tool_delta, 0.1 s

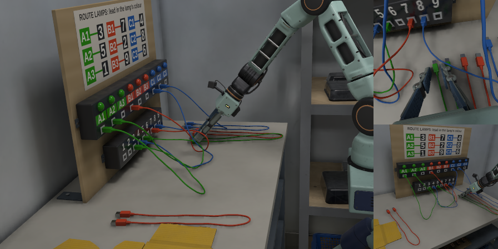R 11 536 1481, -67 75 3, 5 0 100, 27. Base. Camera 570, -2 32 95, 100 7 0

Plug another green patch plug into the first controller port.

R500500510500500500500 B500500500
